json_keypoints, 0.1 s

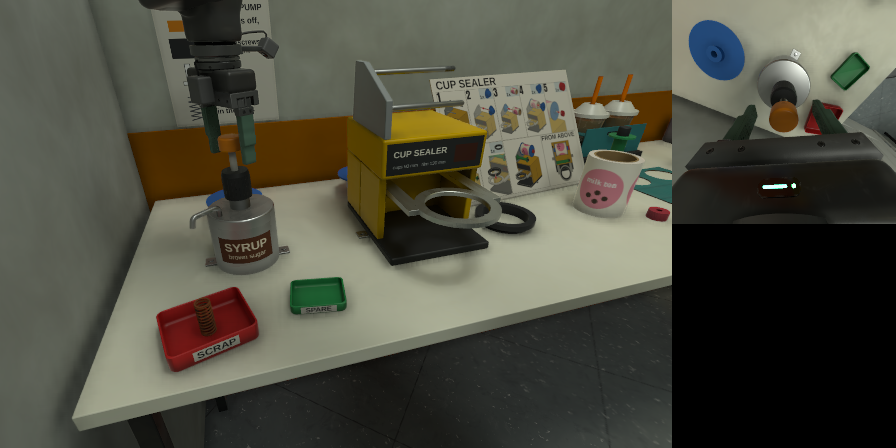R 788 22 204, 0 1 -100, -100 6 0, 80. Camera 305 355 372, 55 -68 -48, -78 -62 -2
{"arm": {"points": [787.9, 21.1, 324.4, 838.4, 18.8, 204.6, 738.2, 24.6, 204.3]}}

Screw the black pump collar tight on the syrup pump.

{"arm": {"points": [786.0, 21.4, 371.2, 838.4, 19.8, 252.2, 738.1, 23.9, 250.2]}}
